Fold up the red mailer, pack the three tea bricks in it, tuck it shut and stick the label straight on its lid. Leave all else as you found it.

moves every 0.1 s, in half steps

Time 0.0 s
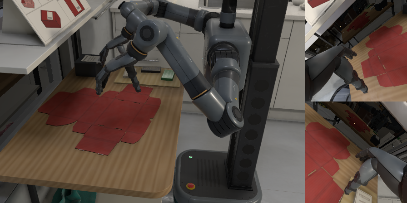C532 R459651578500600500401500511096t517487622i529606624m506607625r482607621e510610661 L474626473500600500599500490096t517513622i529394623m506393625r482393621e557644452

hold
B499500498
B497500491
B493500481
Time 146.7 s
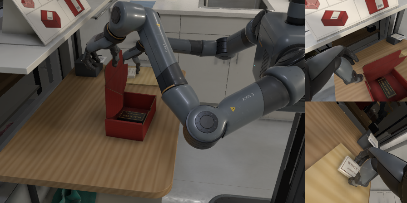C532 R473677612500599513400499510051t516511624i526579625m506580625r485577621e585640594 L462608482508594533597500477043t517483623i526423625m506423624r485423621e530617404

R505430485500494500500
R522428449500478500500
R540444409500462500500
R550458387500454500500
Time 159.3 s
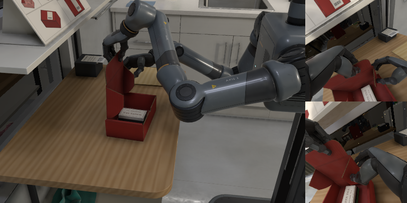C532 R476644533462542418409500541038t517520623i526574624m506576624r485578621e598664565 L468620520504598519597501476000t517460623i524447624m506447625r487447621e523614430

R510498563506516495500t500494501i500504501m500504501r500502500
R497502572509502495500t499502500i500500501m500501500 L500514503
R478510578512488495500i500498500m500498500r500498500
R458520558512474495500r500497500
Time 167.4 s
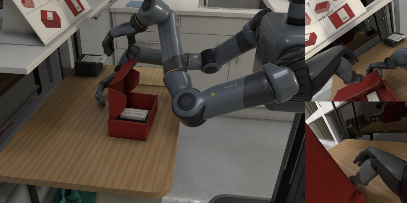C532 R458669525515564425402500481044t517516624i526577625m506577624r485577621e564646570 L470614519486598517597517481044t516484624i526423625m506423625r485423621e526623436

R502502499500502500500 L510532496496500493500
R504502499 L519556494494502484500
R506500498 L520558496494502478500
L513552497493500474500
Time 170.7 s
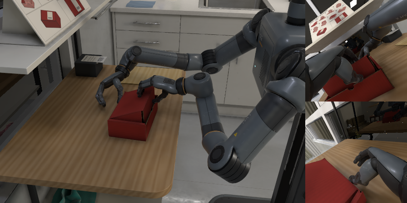C532 R459670524514564425402500482043t517517623i526577625m506577624r485577621e565646570 L496657514443579521578561483044t516484624i526423625m506423624r485423621e551650411

L504500505490498474500e487496522
R498498504501502502500t500499500 L507498505491498471500m500501500
R489488523507506505500i500499500m500499500 L508498503491498468500m500501500
R481476546512510508500t500501500r500499500 L510502502492500467500t500501500
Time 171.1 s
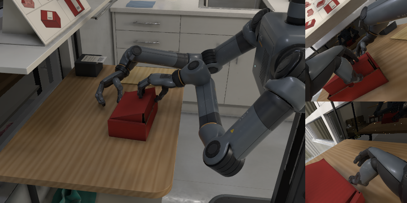C532 R458669526512566426401499483044t517516623i526577625m506577624r485577621e565646571 L498657514463592513590539481044t517482624i526422625m506421625r485422621e549650417

R493466559518512511500t500504500i500498500 L507508499492500467500t500502500m500503500
R511462565523514514500t500502500i500499500m500499500r500499500 L504512499492500467500
R523462568525514516500t500505500i500497500 L504514499493500471500t500502500e492498518
R524460567523514514500t499500500i500499500m500499500r500499500 L503516500494500478500m500503500e492498512
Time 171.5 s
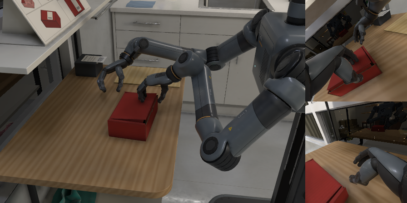C532 R458661541498578437401491493039t517519623i526575625m506576624r485576621e572646578 L500660514486599508597516479045t516484624i526422625m506422625r485422621e547650422

R523462568523514514500t500503500i500498500 L500516500497500484500m500503500e497500508
R520466562522514513500t500498500i500501500 L500514500498500489500
R513478536514508509500 L500510500
R504492510t500498500i500501500 Lm500501500
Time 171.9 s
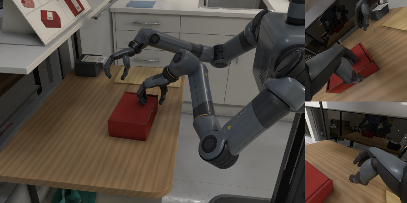C532 R462655553485585450402482500039t517519623i526574625m506575624r485576621e579646585 L500662514494600506598507479045t516484624i526422625m506423625r485422621e547650423

hold
Lm500501500
hold
hold
R502500499 Lm500500501
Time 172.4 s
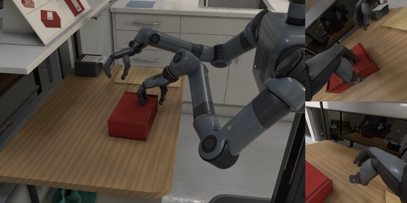C532 R462655553485585450402482500040t517519623i526575625m506575624r485576621e579646585 L500662514494600506598507479045t516484624i526422625m506423624r485422621e547650423

R502500499
Lm500499501
hold
R500500500
hold
R500496524507506505500t500502500i500499500r500499500 L499498498
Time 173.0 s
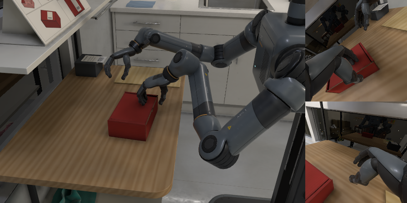C532 R462655553485585450402482500040t517519623i526575625m506575624r485576621e579646585 L500662514494600506598508479045t516484624i526422625m506423624r485422621e547650423

R501490568517514517500t500506499i500496499m500499500 L499486498500502497500m500499500
R503486601524518524500t500501500i500499500m500500501r500498500 L495476488497514497500i500499500m500498500r500499500
R506486609527518527500t500506500i500497500m500498500 L486472472496534495500m500499500
R504486608529518527500t500499501i500501501m500498500 L477472459493548492500t500501500i500499500m500499500r500499500
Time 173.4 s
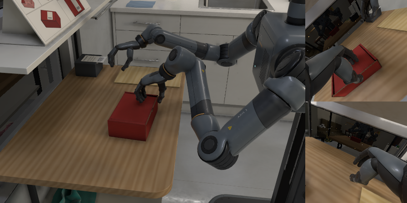C532 R463652576463588470407464508033t517523623i526572624m506574625r485574621e587646589 L498658510498600504593503463046t516484624i526422625m506421625r485421621e545648420

R502488608529520527500t500502500i500498500 L475474453493552492500
R502488608527520527500t500498500i500501500m500499500r500499500 L476476455492552494500i500499500r500499500
R503488609527520527500m500499500 L477476459492554494500
R503488609527520527500i500500501m500499500r500499500 L477476462492554491500t501501500i500499500m500499500r500499500
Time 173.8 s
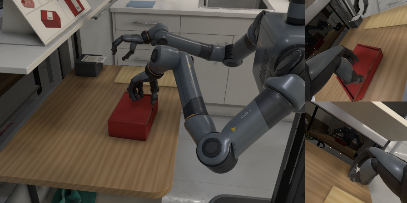C532 R462649601443582495418444512034t517522623i526573625m506573624r485573621e594647591 L493652500504600498571495429048t516485624i526421625m506421625r485421621e542641409

R500490606527520527500i500499500m500499500 L474480461492552491500
R499494581523516520500 L471482464491552492500t500501500i500499500r500499500
R500498537511508509500 L469484468492554491500t500501500
R501498510503502503500 L465484469492554491500t500501500i500499500m500499500r500499500
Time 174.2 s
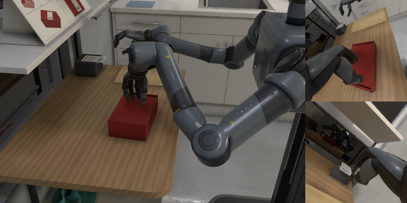C532 R462647615434575510426433511033t517522623i526571625m506572624r485572621e596649589 L488649493508599490541487410049t517486624i527420625m506420625r484420621e537633406

R500500500 L459486472493552492500
L452486473492552494500t500501500i500499500r500499500
L445486474491554492500
L456488480492542494500
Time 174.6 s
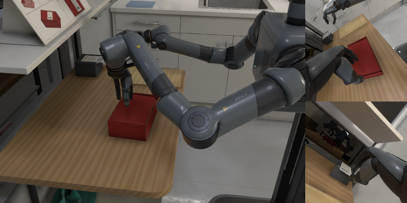C532 R462647615434574510426433511033t517522623i526571625m506572624r485572621e596649589 L478645487508598481502480402051t517487624i527419625m506419625r484419621e529623412

L481494490497520497500
L497498497
hold
hold
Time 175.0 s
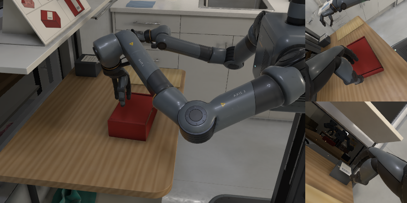C532 R462647615434574510426433511033t517522623i526571625m506572624r485572621e596649589 L475644486508597479493479402051t517487624i527419625m506419625r484419621e528620414

hold
R500500500
L499502498
hold
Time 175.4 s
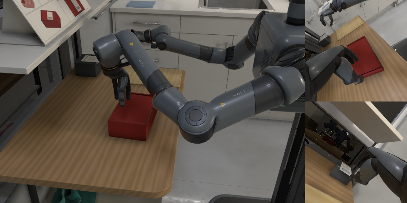C532 R462647615434574510426433511033t517522623i526571625m506572624r485572621e596649589 L475645485507597479493479402051t517487624i527419625m506419625r484419621e528620414

hold
hold
R483524505502500514500
R467546508504500526500
R461558507505500530500
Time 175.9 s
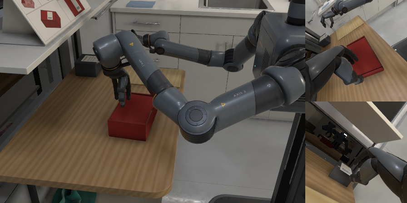C532 R460650616429570510431428510033t517522623i526571625m506572624r485572621e594652585 L475645485507597479493479402051t517487624i527419625m506419625r484419621e528621414

R461556507505498530500r500499500
R460548506504498526500t500504500i500497500m500499500
R458538510503500521500t500501500i500498500m500498500
R458526507501500513500t500503500i500498500m500499500r500498500
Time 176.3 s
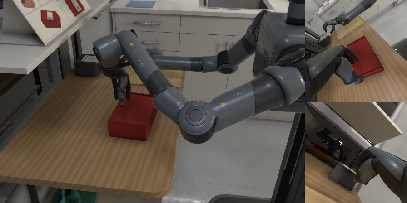C532 R449662618415552512449414507030t517524623i526569625m506571624r485571621e585651582 L475645485507597479493479402051t517487624i527419625m506419625r484419621e528620414

R460514506t501508499i500495499m500497500r500497500
R461506505t500501500i500499500m500500501
R464506505t500506499i500496499m500498500
R477502504t499497501i500502501m500499500
